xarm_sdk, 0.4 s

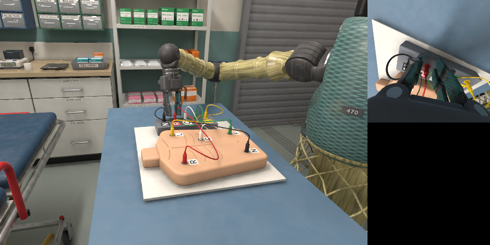R 484 -559 81, 11 25 -96, -93 38 -1, 28. Base. Camera 1105 125 435, -65 -65 -40, -72 70 3
arm.set_servo_cartesian([484.0, -558.8, 81.2, -179.4, 16.1, -112.1])
arm.set_gripper_position(212)
base.move(0.0, 0.0, 0.0)

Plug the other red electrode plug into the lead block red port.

arm.set_servo_cartesian([482.0, -562.4, 90.3, -179.6, 16.1, -111.9])
arm.set_gripper_position(210)
base.move(0.1, 0.0, 0.0)
